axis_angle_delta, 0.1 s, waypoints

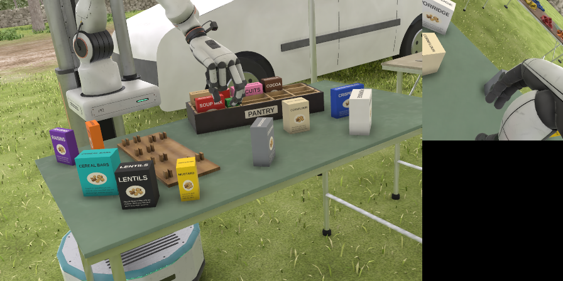R 587 235 152, 0 -1 -100, 97 23 -1, 58, tips 21 27 177, 33 107 178, 9 107 178, -14 57 94, -31 55 84. Base. Camera 1697 -414 491, -83 43 -34, 50 86 -12

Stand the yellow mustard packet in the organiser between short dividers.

position: 3.7 -3.2 -0.2; rotation: 0.03 -0.06 1.00 5.4; gripper: 5.8; thumb: 0.0 0.0 0.0; index: 0.0 -0.1 0.0; middle: 0.0 -0.1 0.0; ring: 0.0 0.0 0.0; little: 0.1 0.0 0.0
base: 0.0 0.0 0.0
